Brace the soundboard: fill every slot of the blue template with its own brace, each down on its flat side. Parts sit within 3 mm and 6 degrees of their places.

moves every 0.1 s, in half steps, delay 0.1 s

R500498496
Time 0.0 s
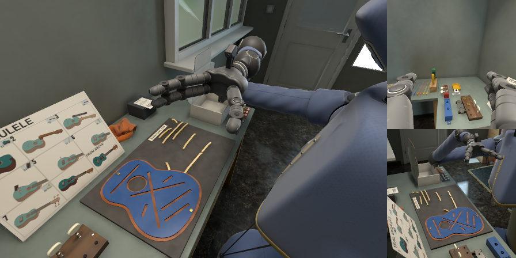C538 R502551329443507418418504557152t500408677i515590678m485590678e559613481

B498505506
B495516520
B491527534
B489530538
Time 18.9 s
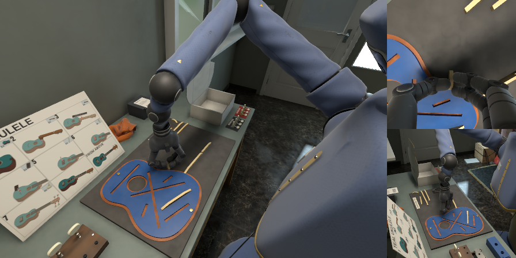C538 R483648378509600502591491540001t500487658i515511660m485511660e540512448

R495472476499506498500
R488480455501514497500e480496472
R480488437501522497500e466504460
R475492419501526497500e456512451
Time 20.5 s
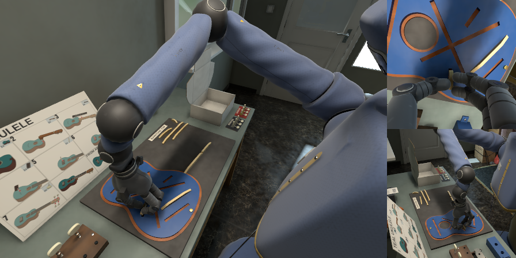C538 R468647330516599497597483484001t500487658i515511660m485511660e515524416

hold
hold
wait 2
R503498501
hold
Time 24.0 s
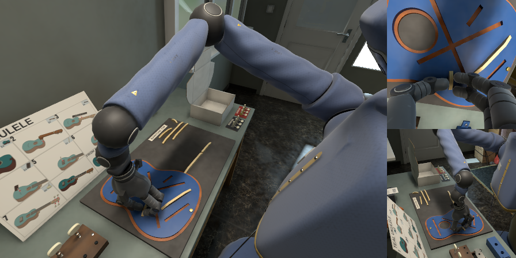C538 R469651330521598497597479484010t500482659i515515660m485515660e513527414

Rt500499500
R502494499
R502484499
R501474502
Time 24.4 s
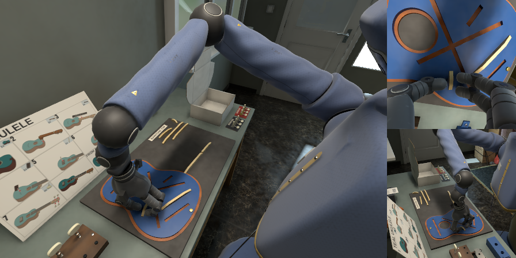C538 R469650330521598497597479484018t500479659i515519660m485519660e513527414

R502474510
R504480524499496503500
R507486549499488503500
R510488572499484503500
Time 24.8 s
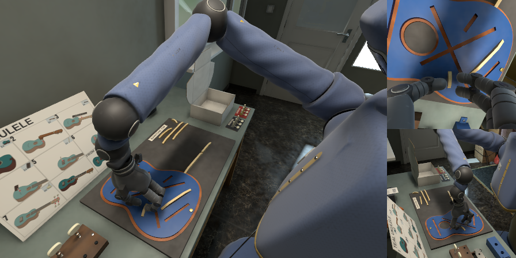C538 R469646333520598497597480485018t500479659i515519660m485519660e515524417

R512490592499480503500
R512490603497478503500
R514490607499476503500e551472566
R514490607499476503500e550470559
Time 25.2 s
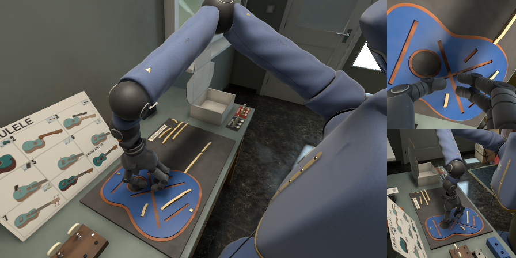C538 R471644354517598498598483502018t500479659i515519660m485519660e526518433

R514490607499476503500
R514490607499478503500
R515494609501476502500
R512494608501476502500
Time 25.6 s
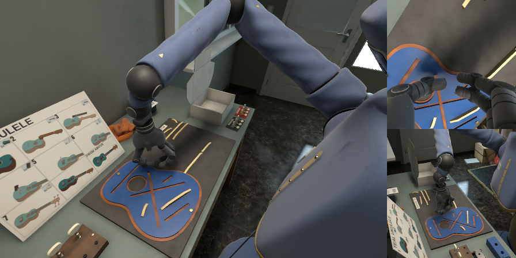C538 R474643374516599499597485517018t500479659i515519660m485519660e535514443

R511496606501476502500e551482544
R513496605501476502500e552484541
R513498605501476502500e549488540
R514500607501476502500e550490542
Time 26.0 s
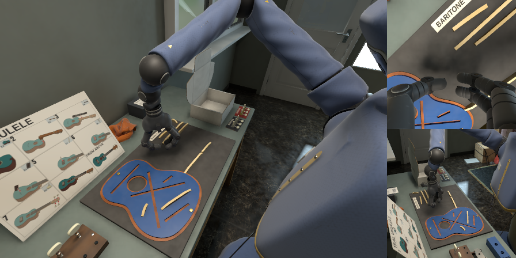C538 R476642398514599501593487535018t500479659i515519660m485519660e547510453

R512500608502478504500e549492540
R511500606502478504500e548494537
R514502607501476502500
R513504605501476502500
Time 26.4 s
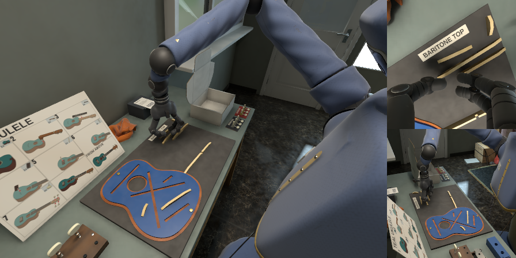C538 R479643421511599502586489550018t500479659i515519660m485519660e558508462

R513506605501476502500
R513504605503476501500
R511504595503478503500e536522539
R509502580503482503500e533532543
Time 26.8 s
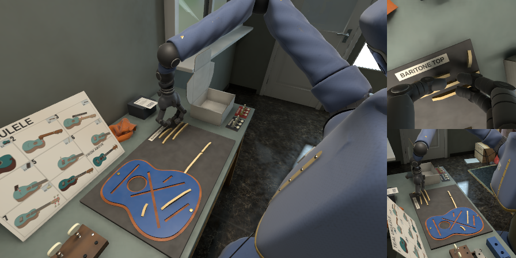C538 R482645447509600504574491566018t500479659i515519660m485519660e570509472

R508502557501488502500
R505502533502492499500
R501498513
hold
